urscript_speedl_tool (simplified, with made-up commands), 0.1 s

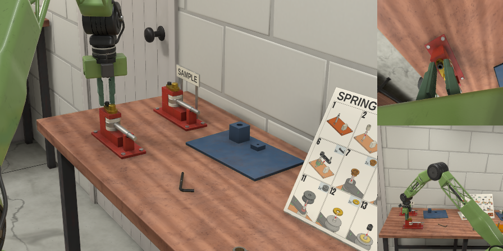R -225 574 1625, 0 100 0, 95 0 30, 18. Base. Camera 666, 0 36 93, 100 0 0

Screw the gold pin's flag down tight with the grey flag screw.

speedl(in_tool([0.000, 0.001, -0.009, -0.01, 0.02, -1.60]), a=5)
rq_move(212)
set_base([0.000, 0.000, 0.00])
